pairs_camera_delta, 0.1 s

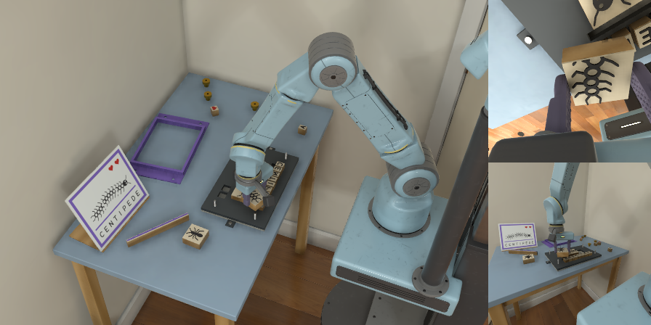R 11 101 1646, 0 69 72, 68 -53 51, 51. Base. Camera 1331, 0 -70 -72

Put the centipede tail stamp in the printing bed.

position x=+11 y=-26 z=+25 rotation rx=+0.0 ry=-16.0 rz=-16.5 grip=-9
